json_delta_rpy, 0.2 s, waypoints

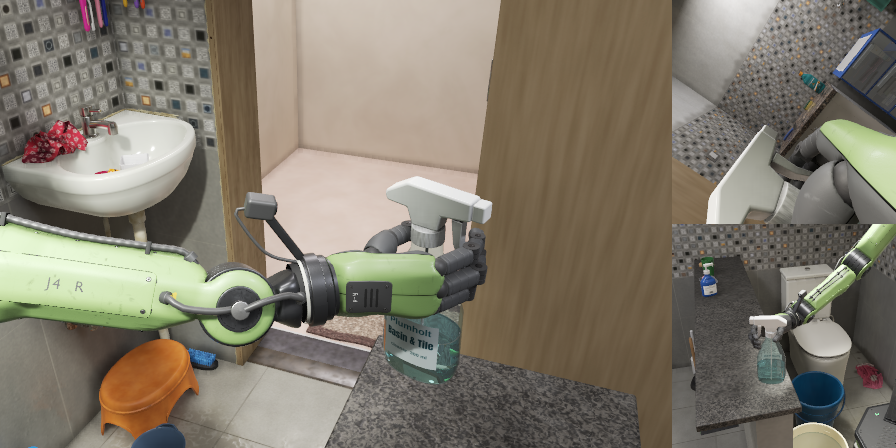R 653 -411 208, 87 49 1, 49 -87 0, 34, tips 15 24 124, 21 75 125, 4 70 125, -12 70 122. Camera 327 -843 506, 37 80 -48, 91 -42 1

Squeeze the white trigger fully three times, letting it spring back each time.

{"arm": {"position": {"x": -0.4, "y": 0.2, "z": 0.7}, "rotation": {"roll": 0.0, "pitch": 0.1, "yaw": 0.2}, "grip": 0.20, "thumb": {"thumb_x": 1.6, "thumb_y": 8.4, "thumb_z": -1.3}, "index": {"index_x": -0.1, "index_y": -4.8, "index_z": -0.4}, "middle": {"middle_x": 0.2, "middle_y": -2.7, "middle_z": -0.6}, "ring": {"ring_x": 0.0, "ring_y": 0.4, "ring_z": 0.0}}}
